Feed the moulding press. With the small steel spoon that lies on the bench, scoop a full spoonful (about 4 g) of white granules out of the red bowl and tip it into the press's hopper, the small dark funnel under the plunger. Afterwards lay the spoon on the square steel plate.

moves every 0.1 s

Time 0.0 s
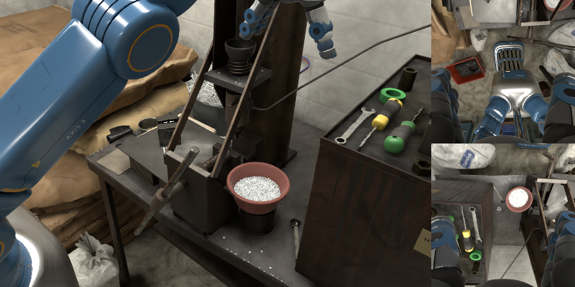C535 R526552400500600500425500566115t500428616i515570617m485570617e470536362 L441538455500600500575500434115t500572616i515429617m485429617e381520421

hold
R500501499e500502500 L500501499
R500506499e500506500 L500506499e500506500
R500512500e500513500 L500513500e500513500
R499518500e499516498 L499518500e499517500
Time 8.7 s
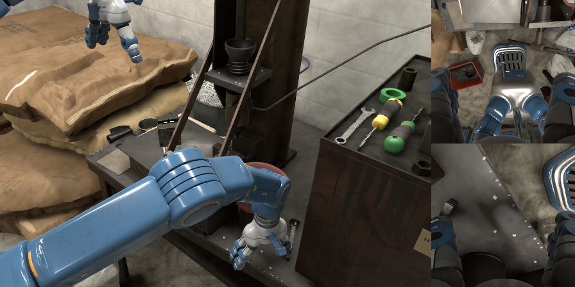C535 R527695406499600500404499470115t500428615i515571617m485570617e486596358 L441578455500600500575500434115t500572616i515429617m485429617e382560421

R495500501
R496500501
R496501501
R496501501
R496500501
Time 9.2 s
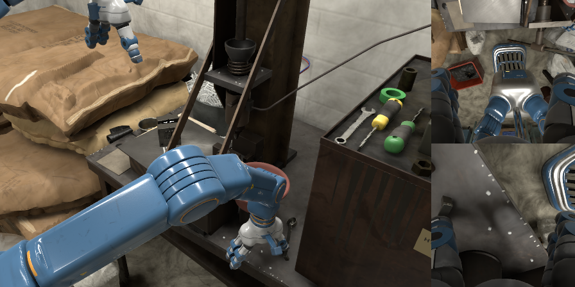C535 R525695407500600500404499470115t500428615i515571617m485570617e485595358 L441578455500600500575500434115t500572616i515429617m485429617e382560421

R496499501
R497498500
R497496500
R498495501
hold
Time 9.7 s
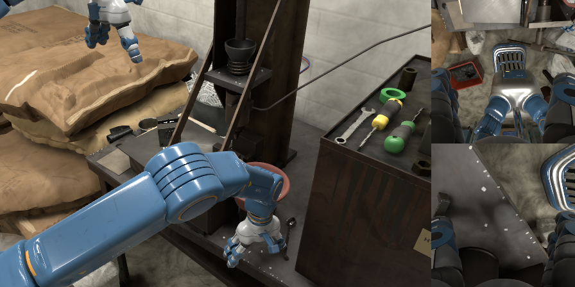C535 R523694407499600500405499470115t500428615i515570617m485570617e485594358 L441578455500600500575500434115t500572616i515429617m485429617e382560421

hold
hold
R506498499500502501500
R512498499500504501500
R514501499500505501500
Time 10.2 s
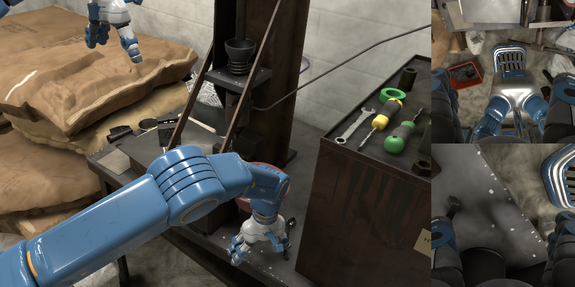C535 R526693407498600500403498474115t500428615i515571617m485570617e485595358 L441578455500600500575500434115t500572616i515429617m485429617e382560421

R513504499500505502500
R509506499499504502500
R504509500499504501500
R500508501500503500500
R497507501500503500500
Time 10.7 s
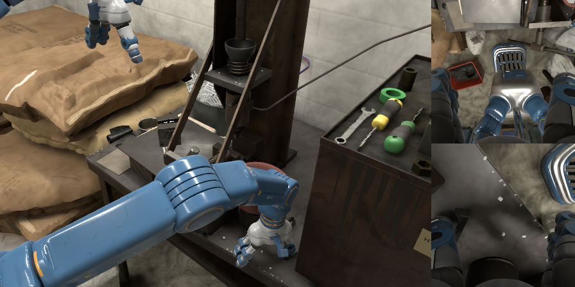C535 R530697407496600499402496481115t500428615i515571617m485570617e487601360 L441578455500600500575500434115t500572616i515429617m485429617e382560421

R495504500500503500500
R493501500500502500500
R493499500500502500500
R493500499500503500500
R492500499500503500500
